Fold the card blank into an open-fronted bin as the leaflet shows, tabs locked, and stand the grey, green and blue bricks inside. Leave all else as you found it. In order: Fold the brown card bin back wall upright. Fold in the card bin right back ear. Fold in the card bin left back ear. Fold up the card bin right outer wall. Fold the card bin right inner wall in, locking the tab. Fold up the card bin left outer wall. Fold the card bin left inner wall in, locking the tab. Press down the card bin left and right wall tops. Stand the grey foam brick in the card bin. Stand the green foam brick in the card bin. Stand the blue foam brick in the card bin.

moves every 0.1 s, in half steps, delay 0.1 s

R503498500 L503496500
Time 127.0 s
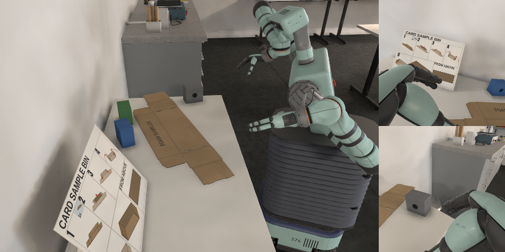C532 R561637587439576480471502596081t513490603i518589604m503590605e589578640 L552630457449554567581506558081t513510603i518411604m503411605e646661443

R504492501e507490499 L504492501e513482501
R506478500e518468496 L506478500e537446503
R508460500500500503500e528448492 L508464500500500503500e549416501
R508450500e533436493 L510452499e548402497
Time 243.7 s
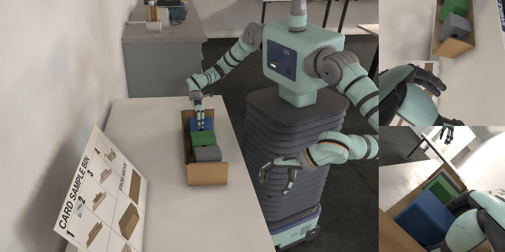C532 R507679534501595469503469405052t513507605i517571605m504571606e537655633 L553656411466590474574508433050t513492604i518430605m503429605e651628430

Rt500491500i500509500m500510500
R500494503t500486499i500513500m500514500
R500492503t500487498m500514499
R501488501i500508498m500509499
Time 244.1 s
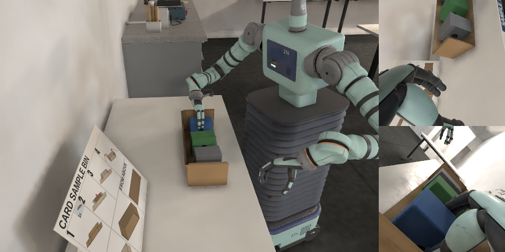C532 R506678534501595469503469405070t513498605i517581606m503580606e536655633 L553656411466590474574508433050t513492604i518430605m503429605e651628430

R501474501t500496499
R501454504
R497430511499502501500e476476510
R490416524499506501500e475466520
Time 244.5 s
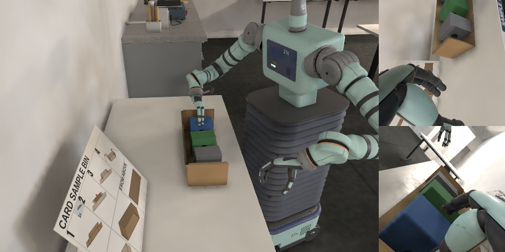C532 R507673534501595469503469405081t512490603i517586605m503589605e534653634 L553656411466590474574508433050t513492604i518430605m503429605e651628430

R477424548500510500500e483458540
R469442571500516500500e499458555
R463454582499520499500e514460562
R459460586499520499500e520460562
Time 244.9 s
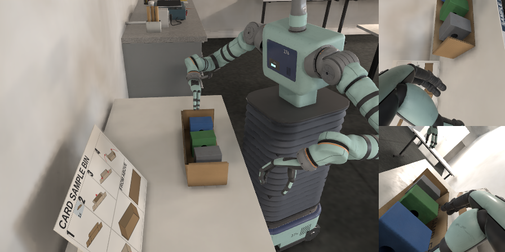C532 R502657544498595469495469405081t512490603i517586605m503589605e531644643 L553656411466590474574508433050t513492604i518430605m503429605e651628430

R459462586500520500500e524460558
R459464586500520500500e527462552
R459462586500520500500e528460548
R459464586500520500500e527462544
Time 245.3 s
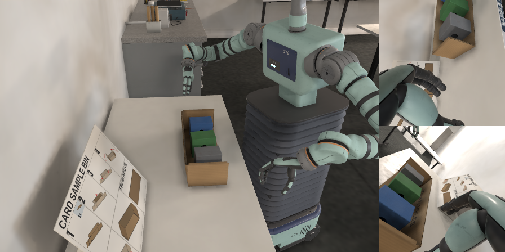C532 R492649563494595469481469407081t512490603i517586605m503589605e537636656 L553656411466590474574508433050t513492604i518430605m503429605e651628430

R459464586501520501500e527466538
R462466583501520501500e525470531
R469472568501516499500e520476523
R477480548501512499500
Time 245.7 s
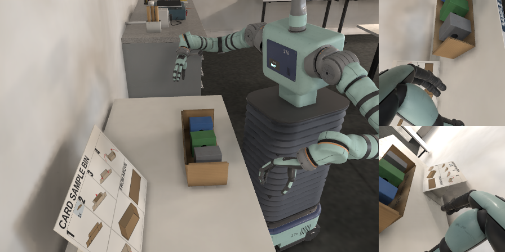C532 R483641581489595471467469411081t512490603i517586605m503589605e543628665 L553656411466590474574508433050t513492604i518430605m503429605e651628430

R489488525
hold
hold
R501498501
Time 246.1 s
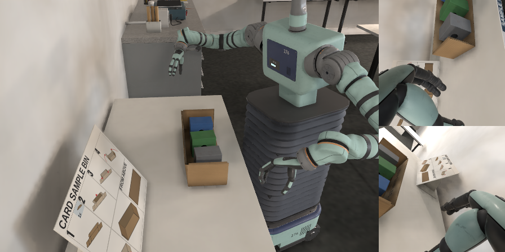C532 R480639587488595472462469413081t512490603i517586605m503589605e545626667 L553656411466590474574508433050t513492604i518430605m503429605e651628430

hold
hold
hold
hold
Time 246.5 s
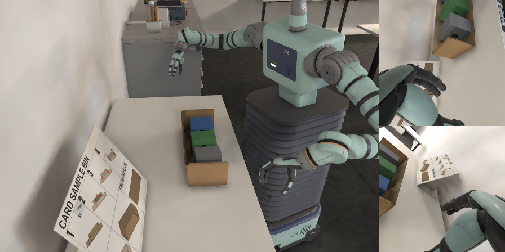C532 R480639588488595472462469413081t512490603i517586605m503589605e545626667 L553656411466590474574508433050t513492604i518430605m503429605e651628430

hold
hold
hold
hold
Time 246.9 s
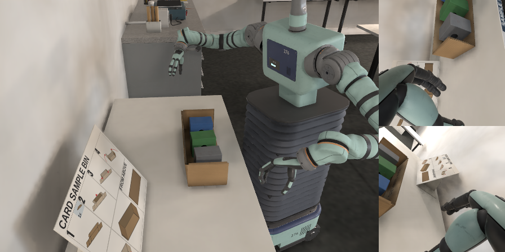C532 R480639588488595472462469413081t512490603i517586605m503589605e545626667 L553656411466590474574508433050t513492604i518430605m503429605e651628430

done
